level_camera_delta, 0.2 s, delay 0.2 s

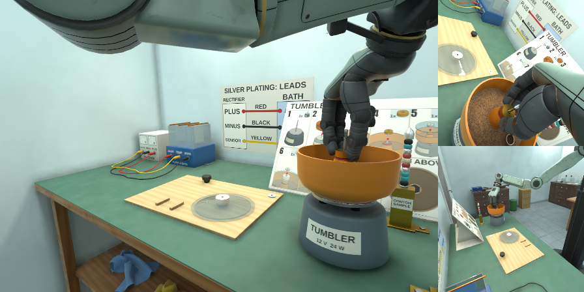R 217 84 404, 0 100 0, 0 0 100, 23, tips 19 33 149, 31 75 150, 8 76 150, -14 49 79. Camera 272, -1 18 98, 100 4 0

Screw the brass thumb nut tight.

R500501499500525500483t501514497i499494498m499494497r500500494
